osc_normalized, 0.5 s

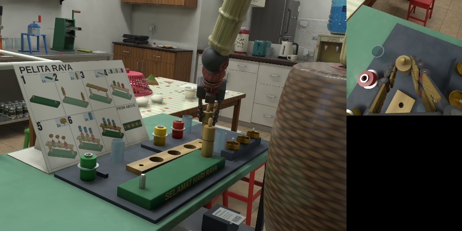R 629 -363 93, 34 -49 -80, -82 -57 -1, 32. Camera -76 680 410, 62 -75 -25, -75 -65 9

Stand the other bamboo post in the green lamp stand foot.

[-0.156, 0.399, 0.380, -0.006, 0.005, 0.103, 0.66]
